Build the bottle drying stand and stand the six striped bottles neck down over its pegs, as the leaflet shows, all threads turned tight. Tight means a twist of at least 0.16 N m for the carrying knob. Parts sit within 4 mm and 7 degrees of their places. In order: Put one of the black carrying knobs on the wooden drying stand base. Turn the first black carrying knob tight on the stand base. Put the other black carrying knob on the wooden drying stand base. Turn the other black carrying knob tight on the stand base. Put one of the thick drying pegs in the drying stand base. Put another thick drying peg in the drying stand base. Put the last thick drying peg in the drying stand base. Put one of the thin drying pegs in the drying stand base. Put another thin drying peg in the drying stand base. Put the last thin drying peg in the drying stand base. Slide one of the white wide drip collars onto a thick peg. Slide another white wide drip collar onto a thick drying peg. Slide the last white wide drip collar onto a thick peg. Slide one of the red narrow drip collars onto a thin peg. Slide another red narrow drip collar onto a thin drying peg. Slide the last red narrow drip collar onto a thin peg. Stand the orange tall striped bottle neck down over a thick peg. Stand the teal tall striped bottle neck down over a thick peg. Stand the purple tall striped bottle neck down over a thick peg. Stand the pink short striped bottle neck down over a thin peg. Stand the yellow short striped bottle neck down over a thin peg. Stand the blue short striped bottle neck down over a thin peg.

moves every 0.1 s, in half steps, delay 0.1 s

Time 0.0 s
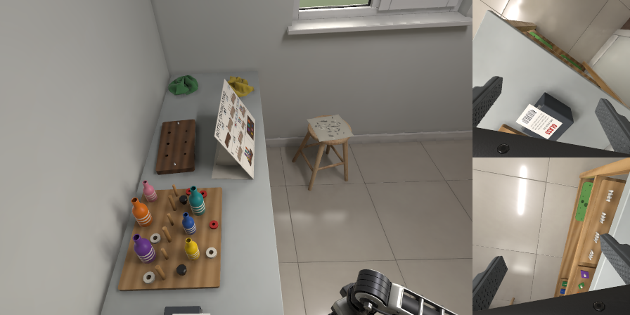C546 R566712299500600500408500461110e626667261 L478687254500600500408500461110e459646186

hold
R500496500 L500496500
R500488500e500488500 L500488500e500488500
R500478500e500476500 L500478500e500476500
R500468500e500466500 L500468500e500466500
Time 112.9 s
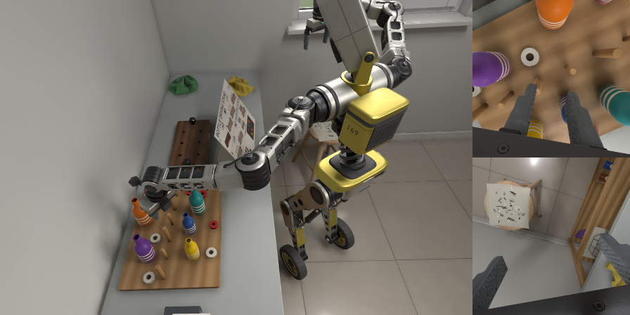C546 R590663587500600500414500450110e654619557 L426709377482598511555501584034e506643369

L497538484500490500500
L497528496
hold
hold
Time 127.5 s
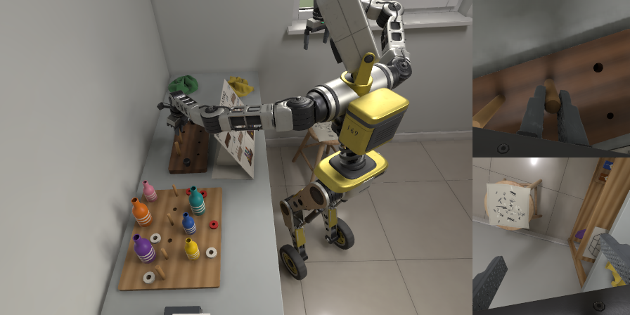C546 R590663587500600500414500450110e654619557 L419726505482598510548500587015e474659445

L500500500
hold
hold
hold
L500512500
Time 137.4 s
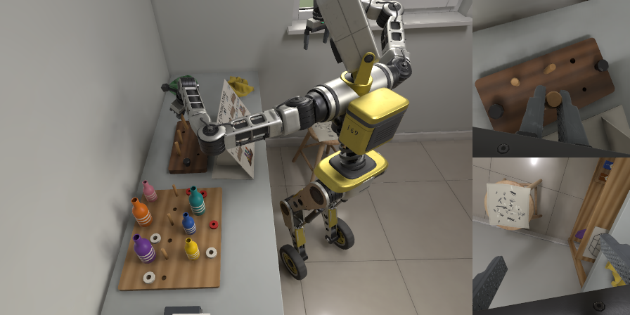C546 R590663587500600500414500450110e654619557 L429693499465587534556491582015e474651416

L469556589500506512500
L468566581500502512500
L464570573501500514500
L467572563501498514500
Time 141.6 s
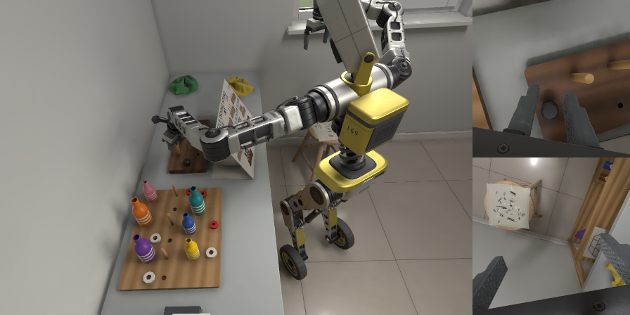C546 R590663587500600500414500450110e654619557 L421713462472595517543497590030e481644396

L506500389492492487500
L508500387492490487500e529474458
L506498389493490485500e530480462
L506498389493492485500
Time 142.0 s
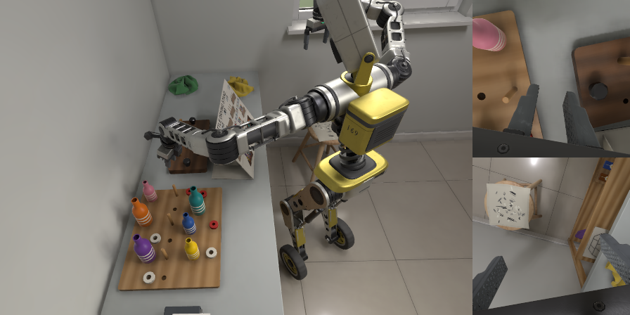C546 R590663587500600500414500450110e654619557 L423713438481598510537498593030e487638387

L506498387493492485500
L506498389494490487500
L508500389494490487500
L507500391494492487500
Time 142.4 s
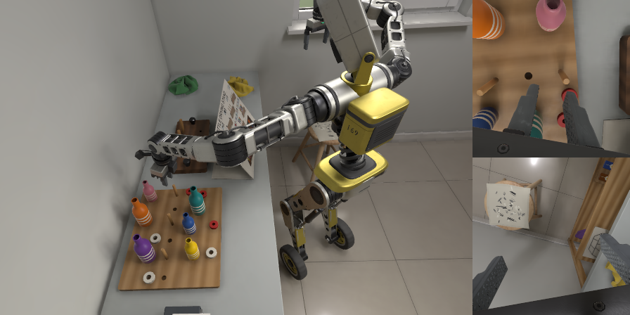C546 R590663587500600500414500450110e654619557 L424712417490599506531498595030e491635383

L506508399494492487500e507502493
L507520413494492489500e502508498
L504532444495496493500e494514503
L501538473
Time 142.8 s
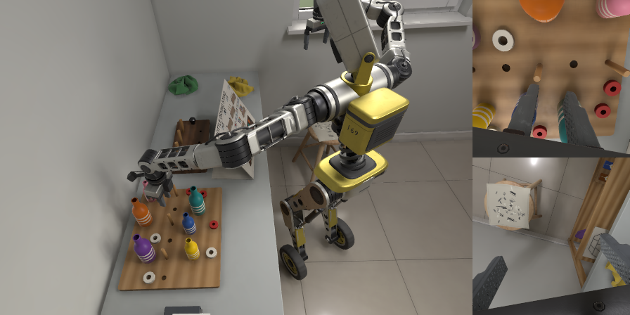C546 R590663587500600500414500450110e654619557 L426715393500600500525500597030e493635382

L499528494
L500510498
hold
hold
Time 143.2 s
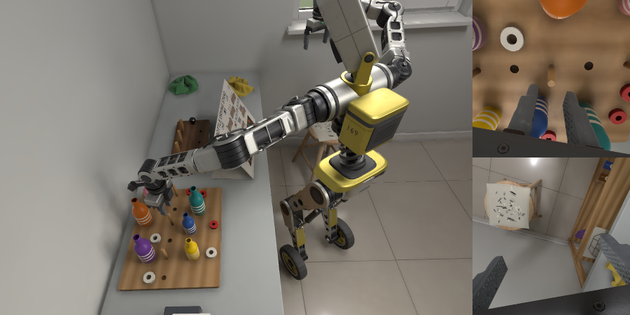C546 R590663587500600500414500450110e654619557 L426720391500600500525500597030e492637382

L500522500500498500500
L500544500
L500558500
L500558500
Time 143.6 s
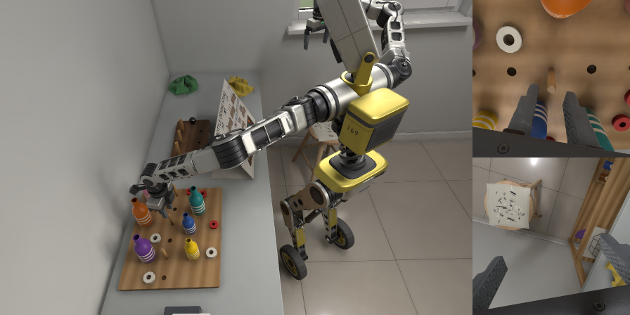C546 R590663587500600500414500450110e654619557 L426728391500600500524500597030e489639385

L500548500
L500536500
L500518500
hold
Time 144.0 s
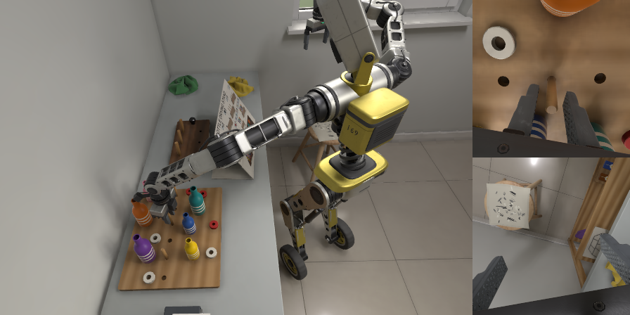C546 R590663587500600500414500450110e654619557 L426736391500600500524500597030e487642388

L500500500
L500500500500500500470
hold
hold
hold
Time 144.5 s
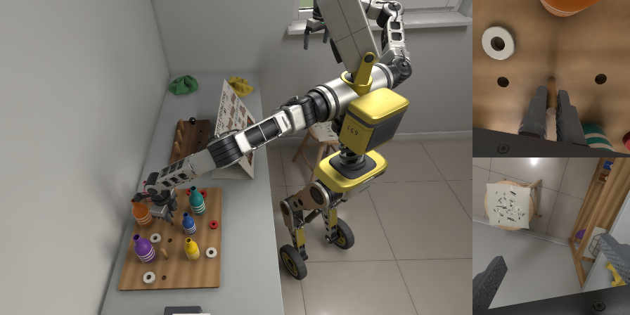C546 R590663587500600500414500450110e654619557 L426736391500600500524500597011e486642388

L500488500
L500466500
L503442508
L509426519500502500500
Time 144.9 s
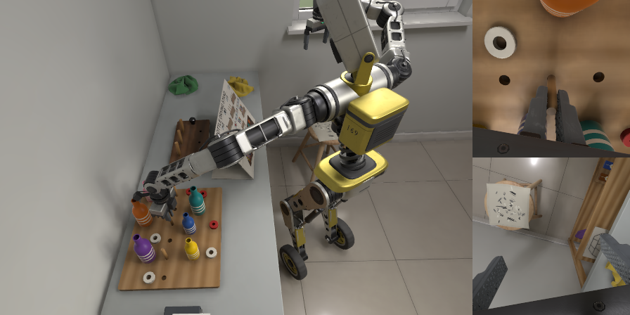C546 R590663587500600500414500450110e654619557 L426731391500600500524500597011e489639385

L519432539500504500500
L530452564500506500500
L538474585500508500500e514490487
L542490596502510500500e505498495
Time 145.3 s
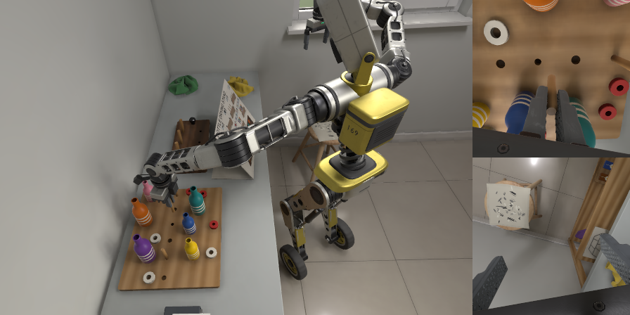C546 R590663587500600500414500450110e654619557 L431718402499600499528501596011e494634381

L542500600502510500500
L542504600500510498500
L537504603500512498500
L533504604502512498500
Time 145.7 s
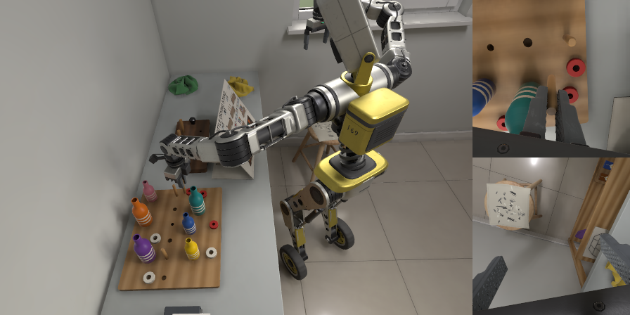C546 R590663587500600500414500450110e654619557 L439718421499600499534501594011e492634382

L529504605502510500500
L525504605500510500500
L519504606500510500500
L513502607500510500500
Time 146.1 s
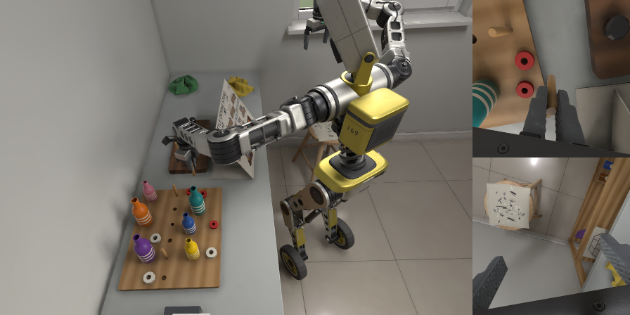C546 R590663587500600500414500450110e654619557 L446719447500600500543500590011e483641392

L507502606500510500500
L501502608502510500500
L495504607502510500500
L489504606500510500500e474540592
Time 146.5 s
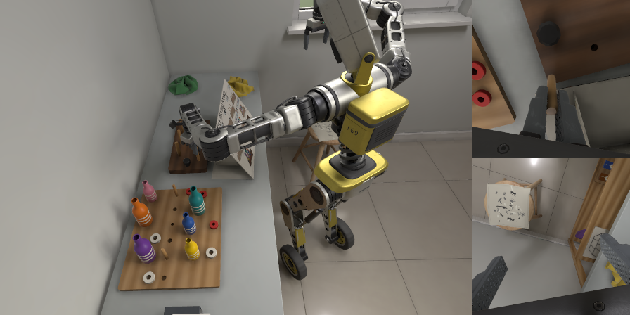C546 R590663587500600500414500450110e654619557 L447719467500600500549500587011e478649404

L485504606500512500500
L483504607500512502500
L486510600500510502500
L486518592500508502500
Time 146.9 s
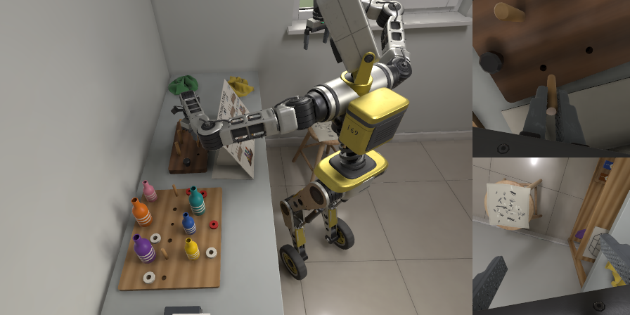C546 R590663587500600500414500450110e654619557 L444720491501600500556500583011e473658425

L488530567500506500500
L492540536
L496536511
hold
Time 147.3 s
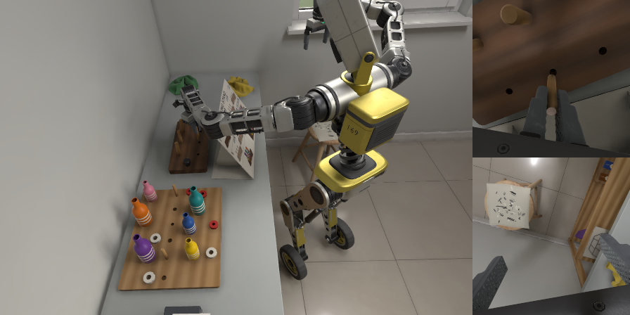C546 R590663587500600500414500450110e654619557 L442727506501600499559500581011e475663443

L500504500
hold
hold
L502504500500500502500
L504510499
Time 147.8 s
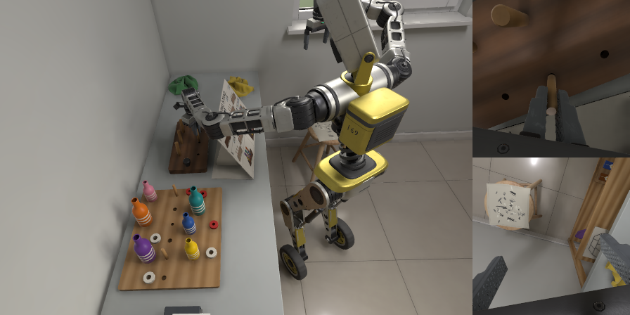C546 R590663587500600500414500450110e654619557 L442728506500600500559500581011e475663443

L504512499
L500512500
L500512500
L500510500
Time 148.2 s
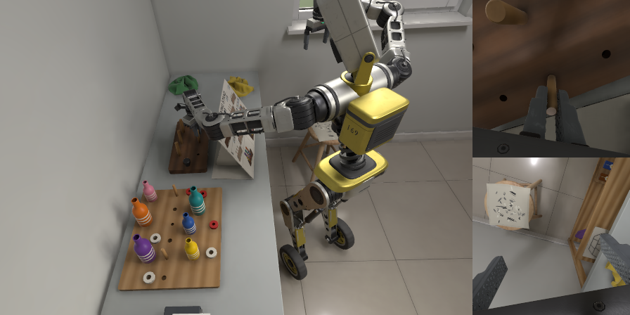C546 R590663587500600500414500450110e654619557 L442730506499600500559501581011e475664443

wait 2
L500500500
hold
L500502500
L500514500
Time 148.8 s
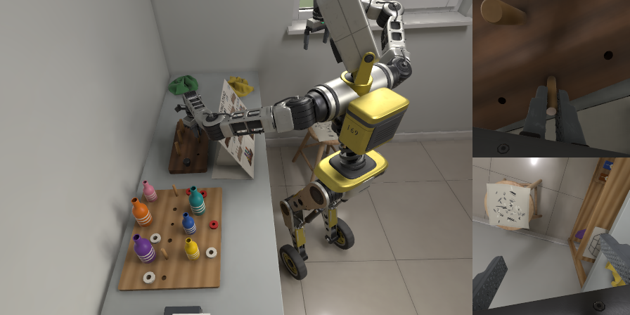C546 R590663587500600500414500450110e654619557 L442732506499600500559501581011e475665443

L500524500502500500519
L500518500
hold
hold
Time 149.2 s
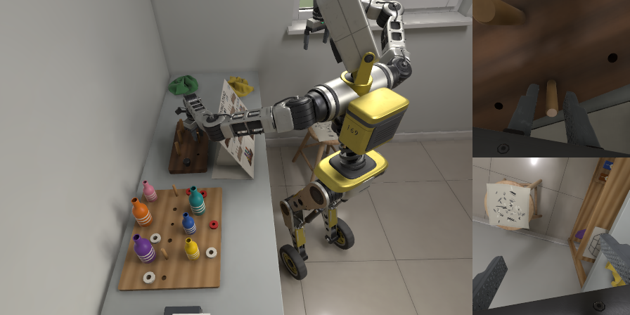C546 R590663587500600500414500450110e654619557 L442735506500600501559500581030e475666443

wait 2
L500478500
L500452498
L498434488
L497430472500498500500
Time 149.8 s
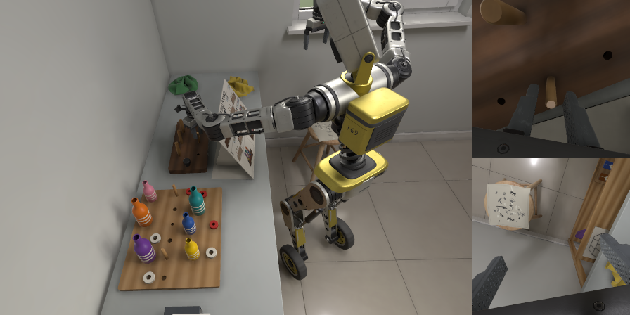C546 R590663587500600500414500450110e654619557 L442728505500600501559500581030e474663440

L494448444500494502500
L489468417501492504500
L488484401501490504500
L490492398500490502500
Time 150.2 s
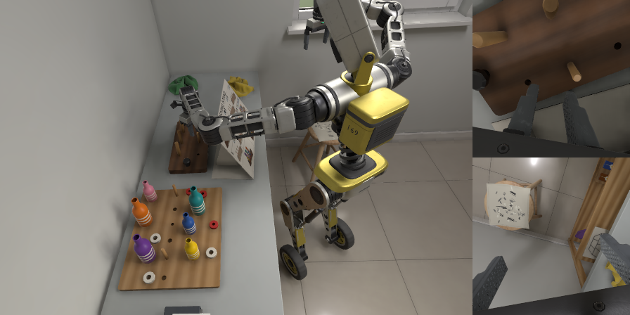C546 R590663587500600500414500450110e654619557 L440718491497600501555501583030e473657423

L489496396500490502500
L487494397501490504500
L487494395501490504500
L489496396502490502500
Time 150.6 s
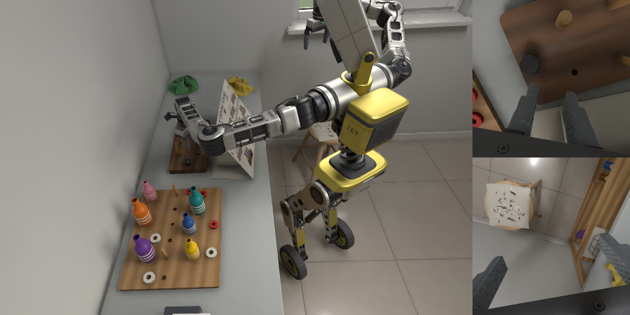C546 R590663587500600500414500450110e654619557 L438717469494600502549501587030e477649404

L487496397502490502500
L487494395501488504500
L487494395501488504500e538460442
L489496396501490504500e539468448
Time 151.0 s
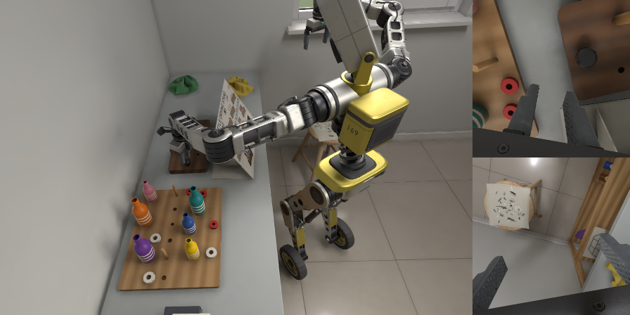C546 R590663587500600500414500450110e654619557 L435716446491600502541502591030e485639390

L487496397501490504500
L487494395501490504500
L487494395503490504500
L489494396503490504500
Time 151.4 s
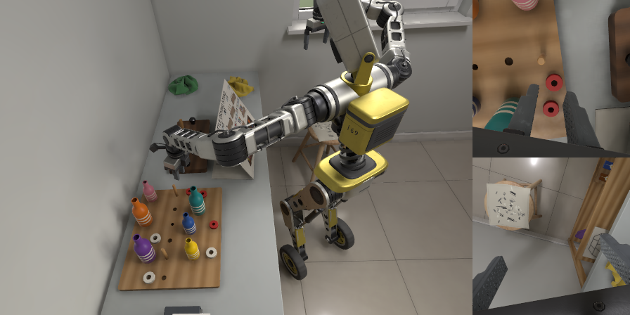C546 R590663587500600500414500450110e654619557 L433715423488599503534501594030e494632381

L489494396501490504500
L487494395501490504500
L487494395501488504500e528500477
L487496395501488504500
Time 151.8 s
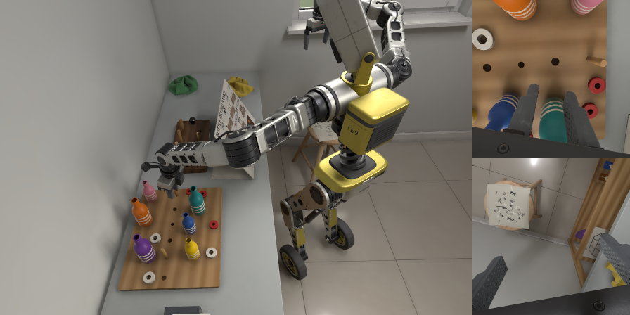C546 R590663587500600500414500450110e654619557 L430714400485599503527501596030e501630375

L487496397501490504500
L487494397501490504500
L489496396501490504500
L490500398501490504500
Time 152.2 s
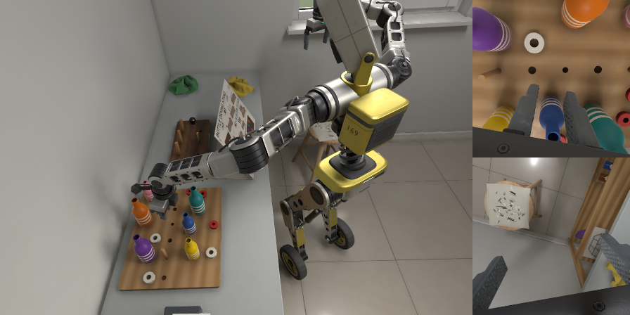C546 R590663587500600500414500450110e654619557 L428713377482598503519500598030e505632372

L489506404501490504500
L489516419501492504500
L493530448
L496538478498498500500
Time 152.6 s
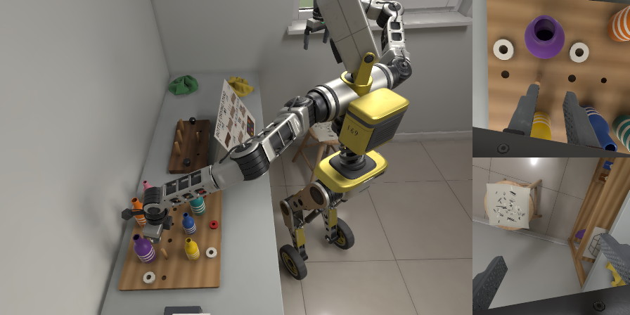C546 R590663587500600500414500450110e654619557 L426715358479598503512500599030e503638372

L499526494498498500500
L500508498
hold
hold
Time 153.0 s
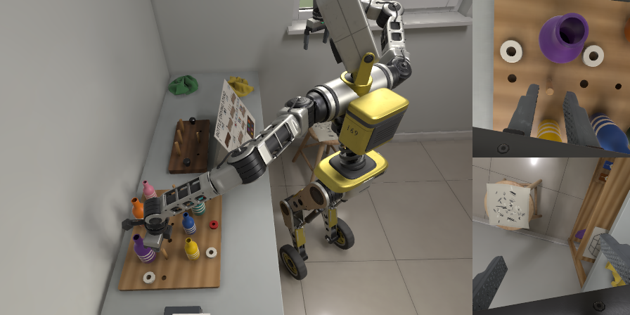C546 R590663587500600500414500450110e654619557 L426720356479598502512500599030e502640373

L502516502e506512497
L504532501502500500500
L504542499
L502544500
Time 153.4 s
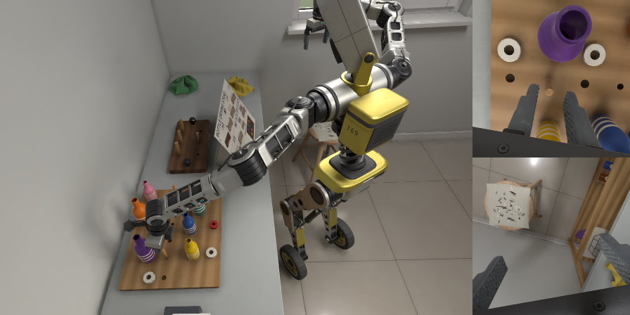C546 R590663587500600500414500450110e654619557 L426724357480598503512500599030e502644373

L500546500
L500546500
L500534500
L500520500
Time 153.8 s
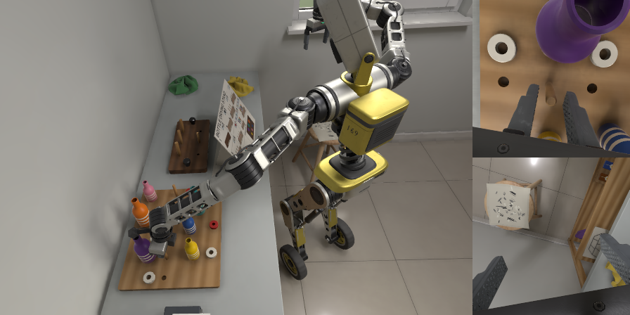C546 R590663587500600500414500450110e654619557 L426733357480598503512499599030e500648374

L500510500
hold
hold
L500498500500500500470
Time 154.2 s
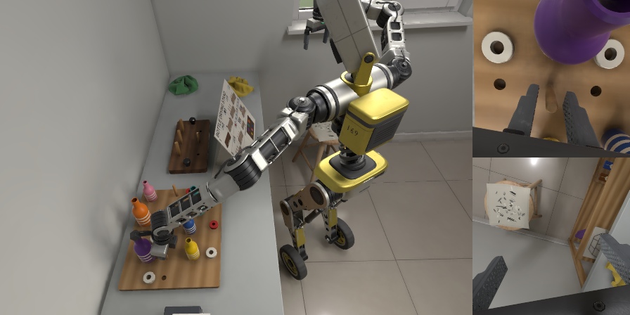C546 R590663587500600500414500450110e654619557 L426736357479598503512500599030e499650375

hold
L502500500
hold
L500498500
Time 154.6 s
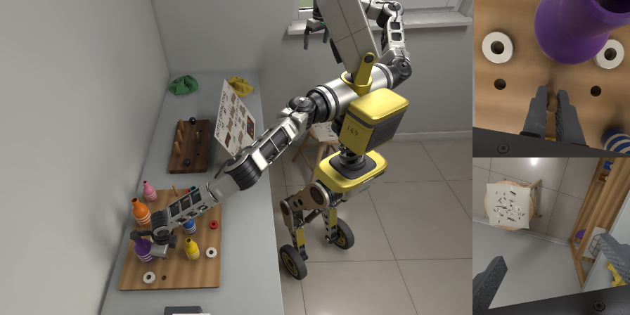C546 R590663587500600500414500450110e654619557 L426736357479598503512500599011e499650375

L500478500
L501456506
L506448533502506498500
L508454566505512493500
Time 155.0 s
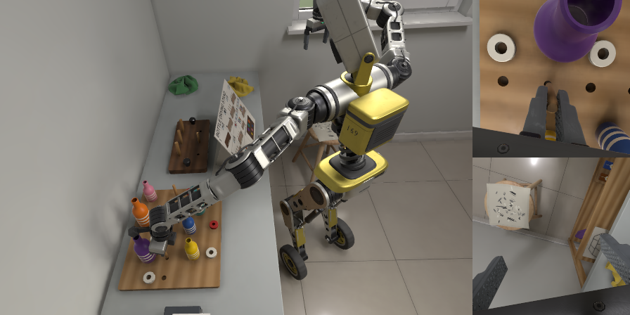C546 R590663587500600500414500450110e654619557 L427728359480598503513499599011e501644373

L510468592506518491500
L512482601506520491500e502482500
L513492607508520490500
L514494609508520490500
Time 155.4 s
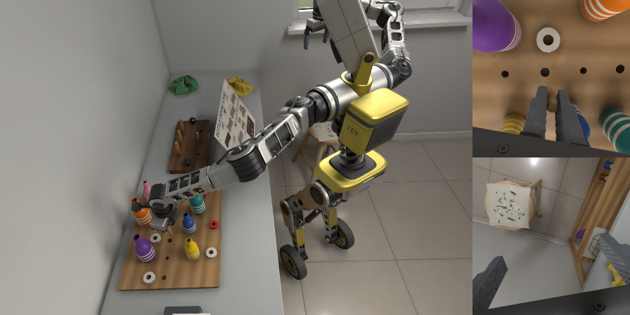C546 R590663587500600500414500450110e654619557 L429723378486599509525494597011e502639373

L516494609506520491500
L515494607506520491500
L515492607506520491500
L517492607506520491500
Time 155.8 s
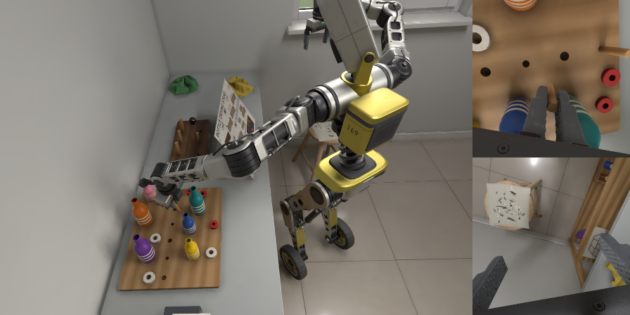C546 R590663587500600500414500450110e654619557 L432722404496599516540487591011e497637377

L519490606506520491500e475514521
L521490606506520491500
L521488606505520493500
L523488604505520493500
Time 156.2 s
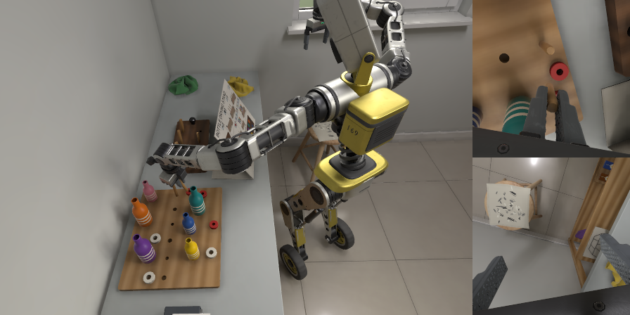C546 R590663587500600500414500450110e654619557 L437720428505598520553480583011e492640382

L527486603505522493500
L529484603503522493500
L532482600501520494500
L536482599501520496500
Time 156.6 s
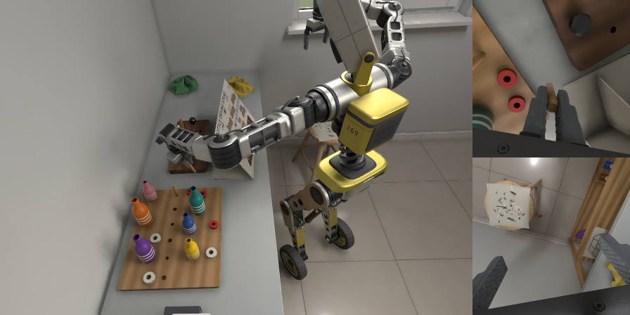C546 R590663587500600500414500450110e654619557 L442717447513597520563476574011e487642388

L534480598502520498500
L532478598500520500500
L528480601500518502500
L524480601499514504500
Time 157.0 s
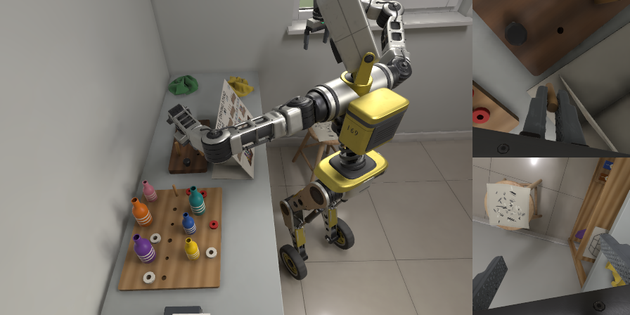C546 R590663587500600500414500450110e654619557 L450712472516597518574476563011e479647401

L516480601499512506500
L508482602497510509500e474510582
L498484604496504513500
L491484605497498517500
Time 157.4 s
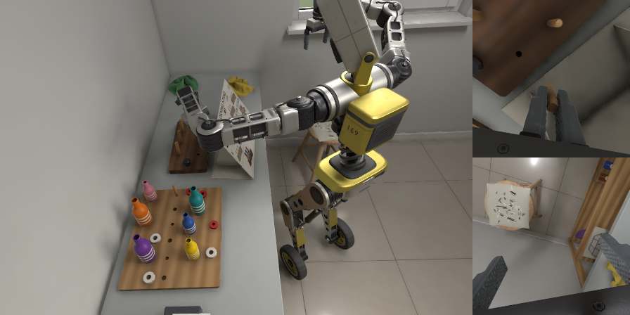C546 R590663587500600500414500450110e654619557 L452708491513598515579481558011e474649414

L482490603499494518500
L472492603502488520500
L465502598502482522500
L461514590502480522500
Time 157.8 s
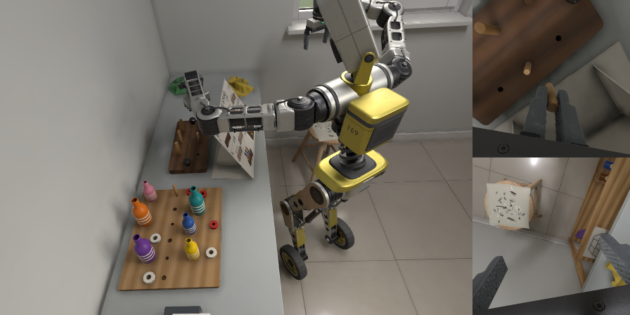C546 R590663587500600500414500450110e654619557 L446706516496599515576494565011e472651440

L468538569501484516500
L478560547502488512500
L486574523
L493574507501496504500
